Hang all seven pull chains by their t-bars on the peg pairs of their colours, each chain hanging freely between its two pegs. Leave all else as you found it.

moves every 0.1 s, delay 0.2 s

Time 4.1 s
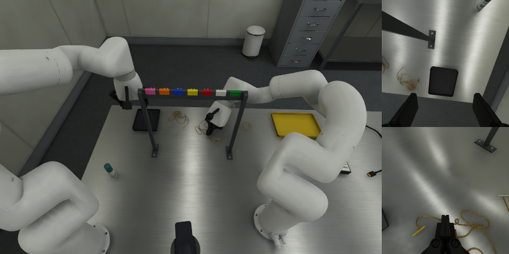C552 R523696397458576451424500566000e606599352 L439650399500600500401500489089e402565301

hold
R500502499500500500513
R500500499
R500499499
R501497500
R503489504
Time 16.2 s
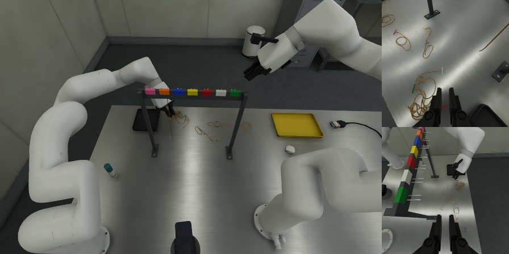C552 R558608397435576500504503600013e623577294 L477684415546578458433499426013e406612347

R549502502
R540501502501500499500 L501500500
R529502502
R514500501
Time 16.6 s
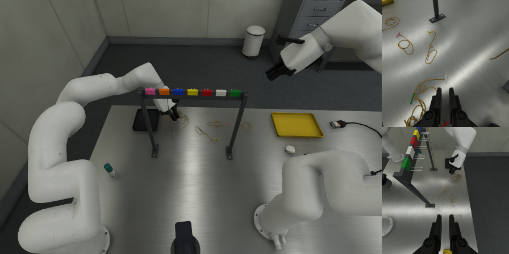C552 R578609398435576502504501600013e627580292 L480686414549576458435500424013e405612347

hold
R501500500500500500500
hold
hold
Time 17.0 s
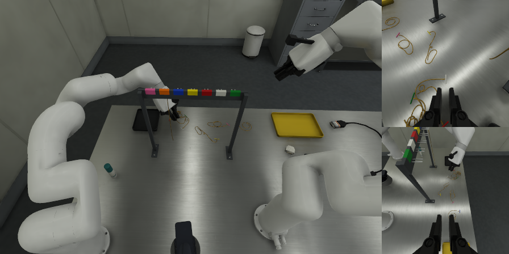C552 R581609398435576502504500600013e628581292 L480686414549576458435500424013e405612347

L507503493
L516506486
L524512479500501500500
L524516480
L518518484500501500500
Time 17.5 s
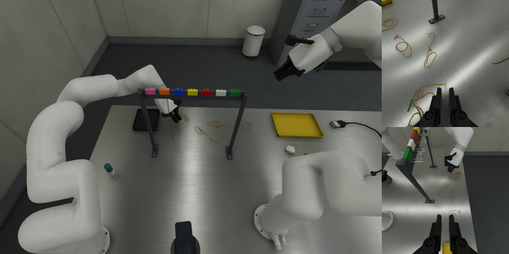C552 R581609398435576502504500600013e628581292 L485688410549576458435500424013e405611346

L512519489
L505516495
L502512499
L502506499
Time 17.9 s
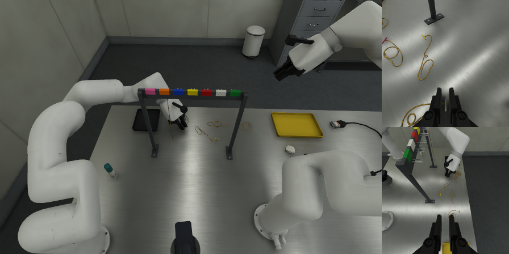C552 R581609398435576502504500600013e628581292 L490695405549576457434500425013e406612346

L500503500
hold
L500503499500500500493
L500503500500500500493
L500504500500500500493
L500504500500500500490
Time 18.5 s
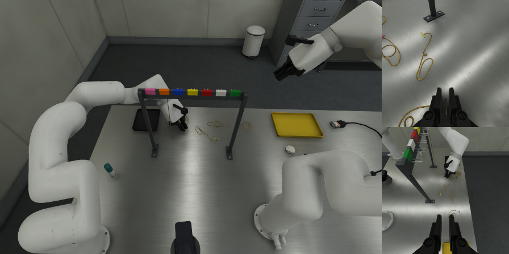C552 R581609398435576502504500600013e628581292 L490696405549576457434500425012e406612347

hold
hold
hold
hold
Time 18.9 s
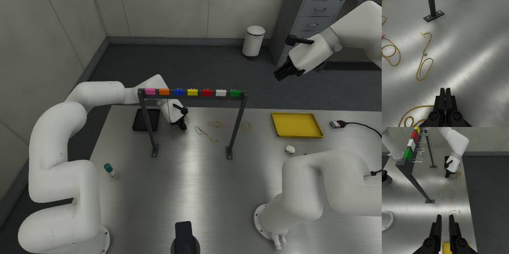C552 R581609398435576502504500600013e628581292 L490696405549576457434500425002e406612347

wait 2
L500495499500499501500
L500485499500498501500
L500472500500497500500
L500462502500496500500
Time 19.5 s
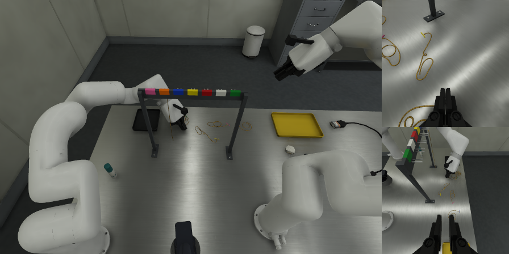C552 R581609398435576502504500600013e628581292 L490695405548576457435499424002e406611346

L501454500499494501500
L503446500498493501500
L503441501498493501500
L503442499498493501500
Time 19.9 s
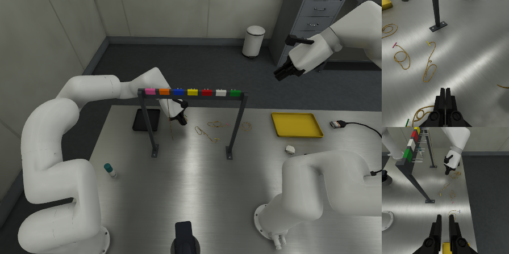C552 R581609398435576502504500600013e628581292 L491680405551577461440499420002e404601342

L504440500498492501500
L506439499498492501500
L508442498498491501500
L509442498498490500500
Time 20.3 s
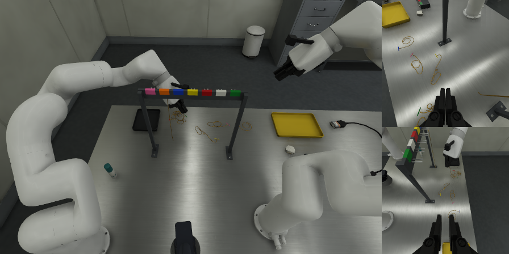C552 R581609398435576502504500600013e628581292 L492657405554577464448496414002e404592337

L513442496498490500500
L515442495498490501500
L520444493498489501500
L525446490497489501500
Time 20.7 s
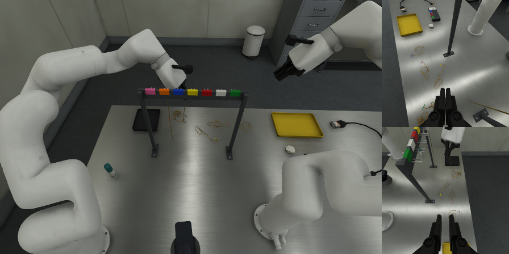C552 R581609398435576502504500600013e628581292 L496635404557576470460494408002e406584331

L531452487497488501500
L536457485497487501500
L542464481497487500500
L544473479497488500500
